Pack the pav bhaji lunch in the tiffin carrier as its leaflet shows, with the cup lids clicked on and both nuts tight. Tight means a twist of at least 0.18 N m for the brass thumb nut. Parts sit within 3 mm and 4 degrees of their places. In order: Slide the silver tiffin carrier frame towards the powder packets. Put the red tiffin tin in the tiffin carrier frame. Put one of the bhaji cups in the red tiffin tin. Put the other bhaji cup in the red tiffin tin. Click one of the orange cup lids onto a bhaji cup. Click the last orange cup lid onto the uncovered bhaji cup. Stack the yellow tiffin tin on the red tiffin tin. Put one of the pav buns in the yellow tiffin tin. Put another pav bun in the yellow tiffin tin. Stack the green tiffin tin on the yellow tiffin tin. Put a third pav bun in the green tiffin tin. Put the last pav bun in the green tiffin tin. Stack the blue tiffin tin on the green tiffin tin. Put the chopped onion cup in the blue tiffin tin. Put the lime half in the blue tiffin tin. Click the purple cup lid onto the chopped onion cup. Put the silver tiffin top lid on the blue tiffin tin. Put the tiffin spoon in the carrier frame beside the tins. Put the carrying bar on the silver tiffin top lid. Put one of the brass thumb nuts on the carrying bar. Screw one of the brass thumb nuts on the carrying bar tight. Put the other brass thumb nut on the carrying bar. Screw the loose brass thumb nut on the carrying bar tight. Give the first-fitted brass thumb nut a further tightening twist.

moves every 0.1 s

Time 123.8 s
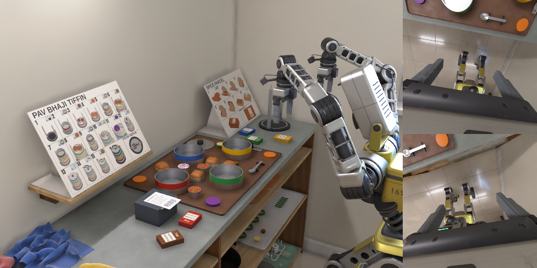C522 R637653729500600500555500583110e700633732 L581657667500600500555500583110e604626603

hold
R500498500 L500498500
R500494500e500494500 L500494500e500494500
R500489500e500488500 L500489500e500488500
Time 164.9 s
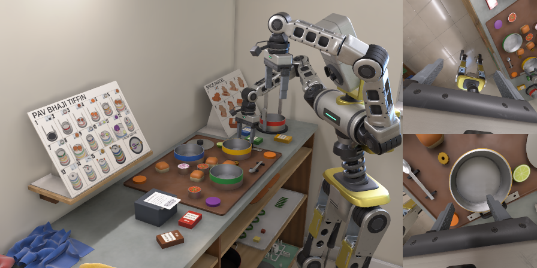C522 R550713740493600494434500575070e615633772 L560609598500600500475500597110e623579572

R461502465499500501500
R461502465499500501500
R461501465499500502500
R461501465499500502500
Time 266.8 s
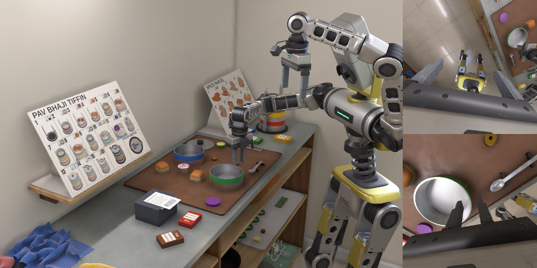C522 R540715683500600500583500556030e575671746 L575609599500600500470500595110e639579576

R498501497500499501500
R500500501
hold
hold
R500500500
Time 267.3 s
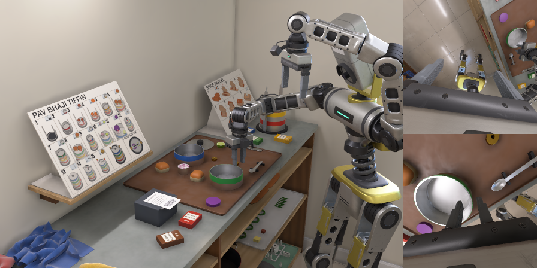C522 R540715683500600500583500556030e575671745 L575609599500600500470500595110e639579576

R501506500
R503517500
R503522500
R501520500e502503501
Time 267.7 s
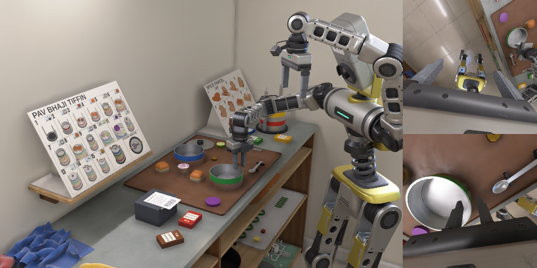C522 R541721683500600500583500556030e576673746 L575609599500600500470500595110e639579576

R500515499
R499510500
R500506500
hold
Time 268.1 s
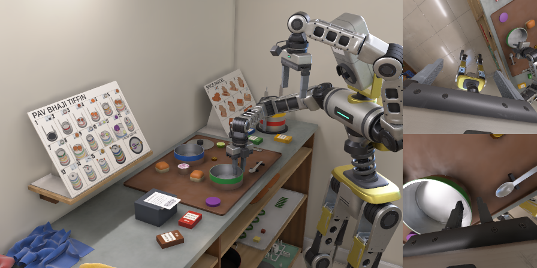C522 R541726683500600500583500556030e577674746 L575609599500600500470500595110e639579576

R500501500
R500500500500500500470
hold
hold
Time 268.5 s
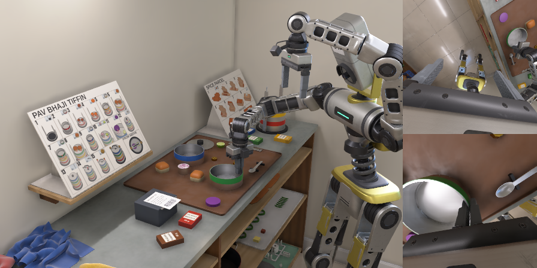C522 R541726683500600500583500556003e577674746 L575609599500600500470500595110e639579576

hold
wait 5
R501499500
hold
hold
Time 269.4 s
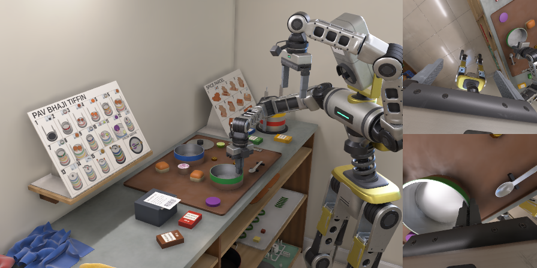C522 R541726683500600500583500556003e577674746 L575609599500600500470500595110e639579576

hold
R500485500
R501468501500501500500
R504457508500503500500
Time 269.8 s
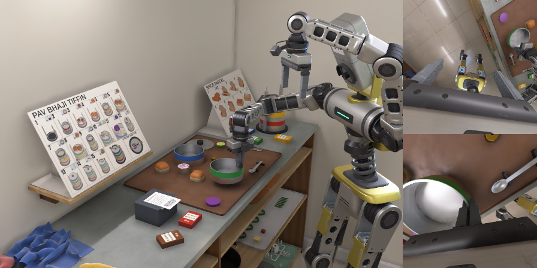C522 R542717684500600500584500555003e576672746 L575609599500600500470500595110e639579576

R508455516499505500500
R513461526499508500500
R517468535500510500500
R520474540500512500500
